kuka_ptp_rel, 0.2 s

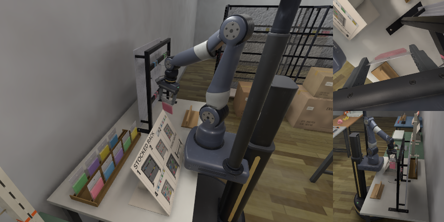R joints 23 1 115 3 56 82, 335 -108 293, 14 -1 -99, 95 -29 14, 81. Torso joints 510. Base. Camera 87 706 749, 25 -81 -53, -95 -30 1

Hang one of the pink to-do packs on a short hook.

PTP_REL {A1 7.31, A2 -1.32, A3 3.40, A4 2.36, A5 -5.68, A6 5.37}
GRIP(76.8)
